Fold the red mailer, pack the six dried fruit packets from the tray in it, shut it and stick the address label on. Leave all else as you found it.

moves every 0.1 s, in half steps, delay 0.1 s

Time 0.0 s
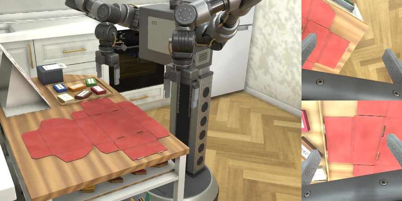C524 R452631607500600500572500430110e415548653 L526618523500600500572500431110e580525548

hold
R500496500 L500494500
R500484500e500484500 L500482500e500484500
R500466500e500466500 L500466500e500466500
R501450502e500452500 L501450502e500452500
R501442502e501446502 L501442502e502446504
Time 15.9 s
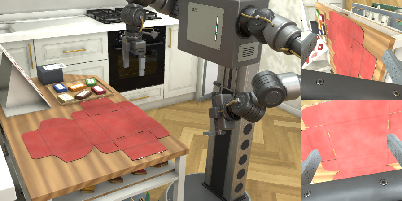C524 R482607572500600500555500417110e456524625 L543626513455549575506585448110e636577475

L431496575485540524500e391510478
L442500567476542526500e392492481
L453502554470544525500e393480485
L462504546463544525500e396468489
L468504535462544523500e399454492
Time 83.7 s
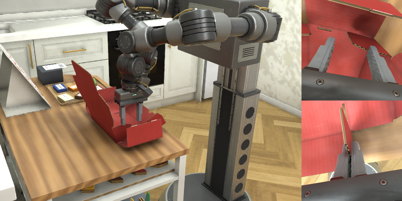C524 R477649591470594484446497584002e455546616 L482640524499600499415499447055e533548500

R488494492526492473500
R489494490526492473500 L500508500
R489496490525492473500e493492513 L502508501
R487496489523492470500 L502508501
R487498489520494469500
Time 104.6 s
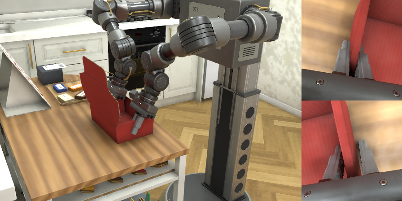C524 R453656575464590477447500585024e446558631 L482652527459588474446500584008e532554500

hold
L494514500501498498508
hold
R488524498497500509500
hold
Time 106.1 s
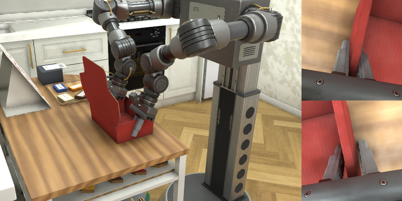C524 R453656575463590476446500584024e446558631 L483655527461589475446500584009e532556500

R488534498 L490542499
R486536497 L490540499
R486538497 L490540499
L488540498
L488540498495500509515
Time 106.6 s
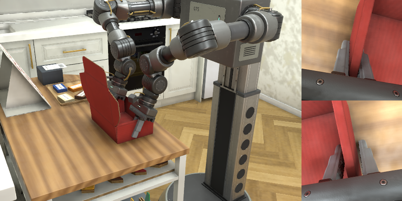C524 R453656575464590477446500584024e446558631 L483656527463590476446500584010e532557500

L489538496495500509500
hold
L489538496
hold
hold
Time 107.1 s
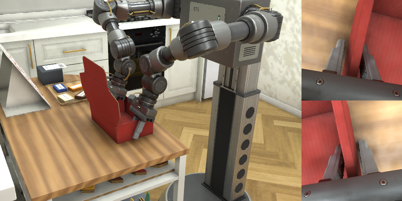C524 R453656575465591477446500584024e446559631 L483656527464591478447499585025e533557500

L490538492
hold
hold
hold
hold
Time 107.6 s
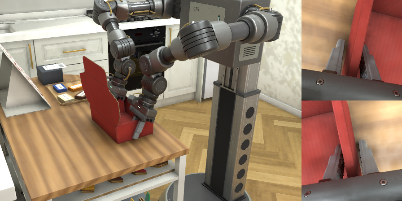C524 R453656575465591477446500584024e446559631 L483657528464591479447499585025e533557499

R484516497e507510487 L490518492
R484500497493502513504e504494489 L490498492490496511504e488492515
R484488497 L490484492e491482514
R488474498497500509506 L492472493491498507504
R506446506502500501500 L508444503498500499500
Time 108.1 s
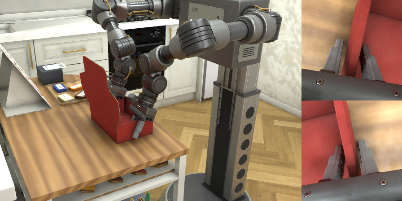C524 R452655575463590476446500584025e446556631 L482655527462590477446499584029e532555500

R518412515507500492509 L520410509503500491503
R523400525509496486500 L531396509508504484500
R515410535512490483518 L534400501509512482500
R497444552514478486500e485446567 L533420484509522482500
R477478564513470488512 L533442472505532485504
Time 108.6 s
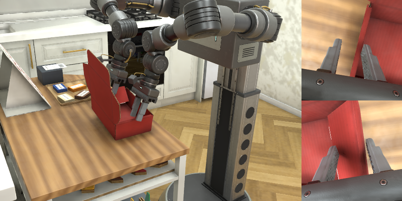C524 R455636579470593480444500583054e445541636 L486635528469593481449500586034e537539498

R456504576512466489500 L533456461505536487500
R441514577512466491500 L534462459505538487500e566468458
R428522578510468491500 L534462459505538487500
R422526576509470493500 L533462461504538489504
R418526575509472493500 L533462461502536488500
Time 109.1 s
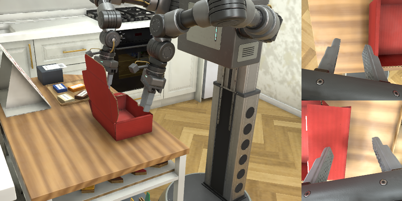C524 R444635596483597483423498564066e440540659 L495623519476597493477501597038e552529488

R418526571508474494500e496512571 L534462459502538488500
R420526569508474494500e499508557 L534460457504538489500
R424524566506474494500 L533464461504534489500
R435520558506478494500 L522476474503522492500
R447516547506484496500 L510492491501510496503
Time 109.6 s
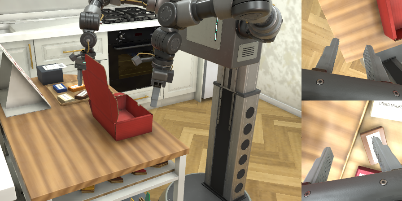C524 R424641614492599487411499545066e439543676 L503613509484599502508499600042e565523483

R469510527503490499500
R488504511
R497500501
hold
hold
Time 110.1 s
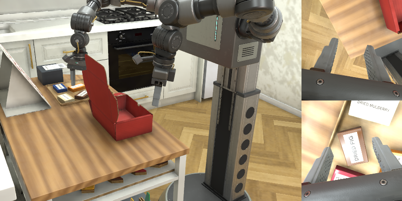C524 R417644620495599489407500538066e439545679 L504612508486599503512499599045e567523482

hold
hold
L500500500
hold
R502500501 L504498501
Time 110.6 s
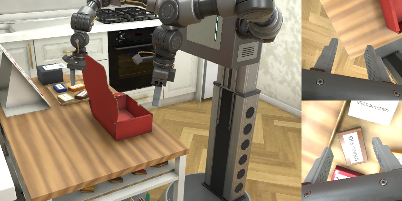C524 R417643620495599489407500538066e439545679 L504612508486599503512499599045e567523482

L506498502
R502500501
hold
hold
hold
R503456497498502499500 L485516518499486504497
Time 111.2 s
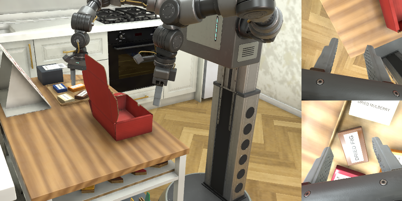C524 R417643620495599489407500538066e439545679 L505612508486599503512499599045e567522482

R509418493497506497508 L471530539497472509495
R521414482488516492500 L462540552496464511500
R534446476483524488509 L462538552495464513500
R540472470477528486500e505500534 L460538552497464514500e438520531
R542484466477530486507 L461540550498464512495e437520535
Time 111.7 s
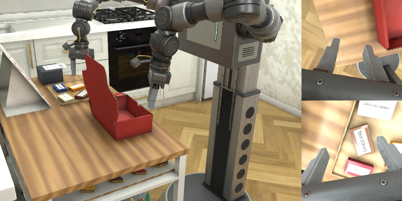C524 R421630617498598482412507546080e440539684 L498618517480598497491501600040e558527486

R542490464476530485500 L462540548498464512500e432522542
R542492464476530485506 L462540548496464511500
R540492465476530485500 L462544548495464513500
R539490467476530485507 L463552544495466515496
R539490467476530485500 L468564529495476515500
